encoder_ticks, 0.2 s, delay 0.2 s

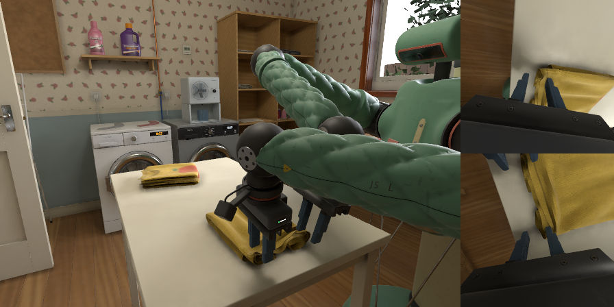R joints 116 -5 -107 102 -78 74 78, 565 295 44, 19 -9 -98, 40 -90 16, 34. L joints 96 67 -92 115 102 -85 -109, 680 345 44, -3 -19 -98, 40 -90 17, 34. Torso joints 459. Camera 767 789 343, -7 -97 -24, -100 7 -2
3368,1987,831,3213,1161,2894,2940,34,3141,2810,1002,3355,3206,1081,808,34,459

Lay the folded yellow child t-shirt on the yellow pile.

3350,2003,848,3218,1159,2859,2943,34,3152,2799,993,3350,3192,1022,822,34,460
